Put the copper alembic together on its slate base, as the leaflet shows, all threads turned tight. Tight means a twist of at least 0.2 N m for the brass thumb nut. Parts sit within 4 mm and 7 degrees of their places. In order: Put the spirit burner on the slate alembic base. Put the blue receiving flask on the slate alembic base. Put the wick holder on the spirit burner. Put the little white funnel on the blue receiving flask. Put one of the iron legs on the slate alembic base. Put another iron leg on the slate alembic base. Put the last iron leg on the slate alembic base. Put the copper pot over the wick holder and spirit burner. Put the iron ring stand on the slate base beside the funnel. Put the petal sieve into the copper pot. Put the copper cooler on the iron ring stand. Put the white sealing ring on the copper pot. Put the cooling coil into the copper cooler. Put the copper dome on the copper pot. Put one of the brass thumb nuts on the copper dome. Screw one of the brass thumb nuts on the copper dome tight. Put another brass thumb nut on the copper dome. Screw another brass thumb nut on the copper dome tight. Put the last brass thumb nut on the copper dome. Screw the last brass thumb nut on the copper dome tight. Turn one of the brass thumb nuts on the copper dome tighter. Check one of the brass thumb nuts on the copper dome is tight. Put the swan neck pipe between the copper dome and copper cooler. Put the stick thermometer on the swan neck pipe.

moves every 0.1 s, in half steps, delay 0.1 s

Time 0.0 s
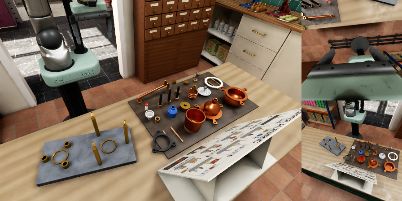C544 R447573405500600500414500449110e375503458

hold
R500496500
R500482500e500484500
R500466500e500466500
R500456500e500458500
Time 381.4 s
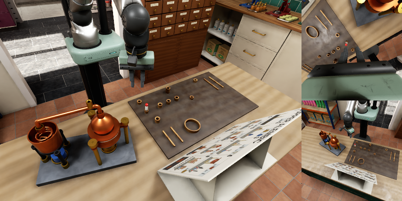C544 R493603373500600500401500489024e449503440

R529590529501476498500
R518590516501486498500
R508578507
R503554503
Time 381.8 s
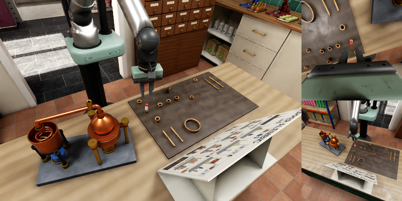C544 R499622378500600501404500473024e455510435

R500530500
R500512500
R500502500
hold
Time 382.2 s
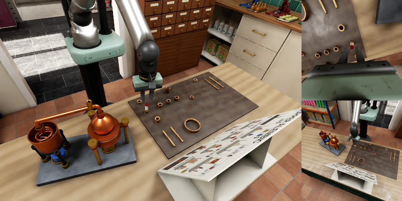C544 R499628378500600500404501473024e456512434

hold
hold
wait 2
R498512499500498500500
R498526499499498502500
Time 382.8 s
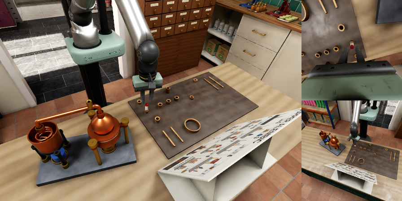C544 R499629378501600500404501472024e456512434

R498536499
R500540500
R500532500
R500522500
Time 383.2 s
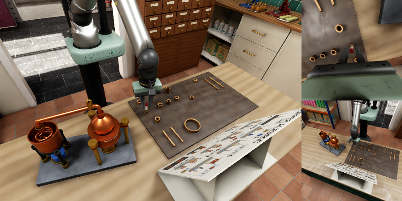C544 R498637378500600500404500472024e459517431

R500510500
R500504500
hold
hold
R500500500500500500476
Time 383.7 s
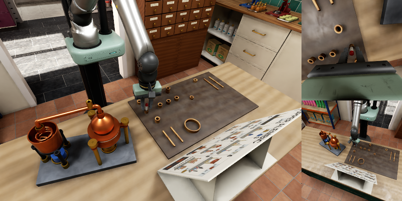C544 R499638378500600500404500472024e459517431

hold
hold
hold
R500496500
R500480500
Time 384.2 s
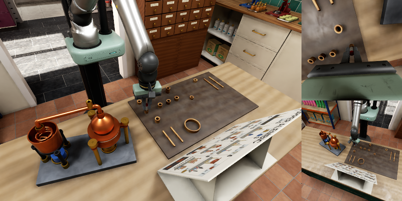C544 R499638378500600500404500472012e459517431

R500456500
R498428499
R496406499
R493396491
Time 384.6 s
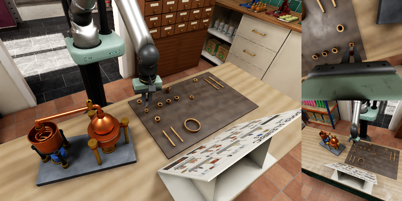C544 R498626378500600500404500472012e455509436

R486396481
R476402469
R465410458
R455420446
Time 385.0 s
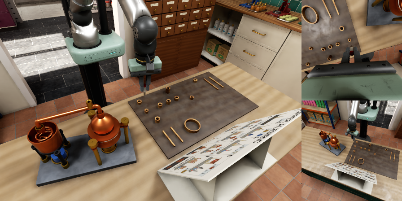C544 R494603373500600500404500472012e447502439

R448430435500502500500
R444440429
R441446427
R441448427
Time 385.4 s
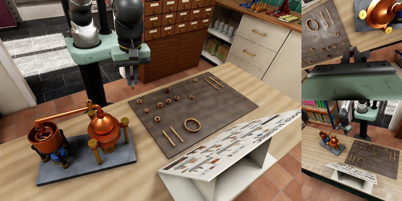C544 R482588358500600500404500473012e441503434

R441448427
R441448427
R441448427500502500500
R442452428
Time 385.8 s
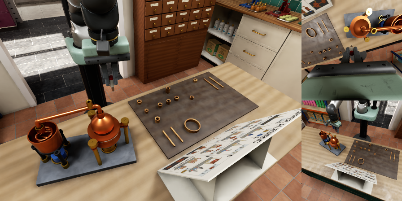C544 R469576342500600500404500473012e436508425

R448460435
R466490456
R482516480
R496518494
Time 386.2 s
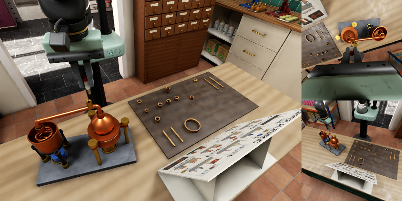C544 R459571330500600500404500473012e433516417

hold
hold
hold
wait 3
R499512497
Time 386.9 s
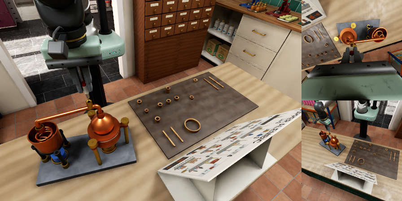C544 R459572330500600500404500473012e433516417

R500522496
R499524497
R500520500
R500516500
